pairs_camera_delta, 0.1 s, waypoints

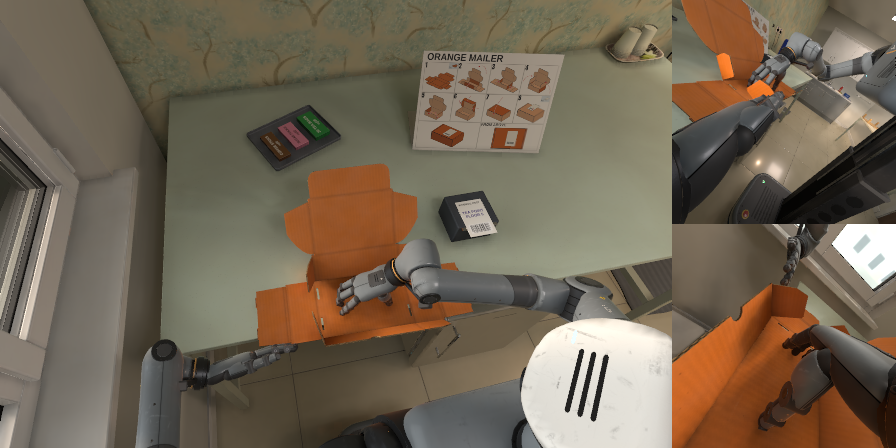R 74 203 971, -5 55 83, -99 8 -11, 96, tips 17 -13 122, 29 106 123, 6 107 124, -18 107 121. L -139 355 814, 73 69 4, -59 65 -47, 28, tips 58 -103 74, 33 -143 96, 6 -153 101, -22 -144 97. Base. Camera 1938, 2 -55 -84

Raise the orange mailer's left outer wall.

R: position x=-1 y=+3 z=+6 rotation rx=-0.4 ry=+1.2 rz=-0.9 grip=-1 thumb thumb_x=+0 thumb_y=+0 thumb_z=+0 index index_x=+0 index_y=+0 index_z=+0 middle middle_x=+0 middle_y=+3 middle_z=+1 ring ring_x=+0 ring_y=+0 ring_z=+0 | L: position x=+0 y=+17 z=+7 rotation rx=+8.9 ry=-1.8 rz=+0.8 grip=+1 index index_x=+0 index_y=-1 index_z=-1 middle middle_x=+0 middle_y=+0 middle_z=+0 ring ring_x=+0 ring_y=+0 ring_z=+0 | base forward=+0 left=+0 turn_left=+0.0
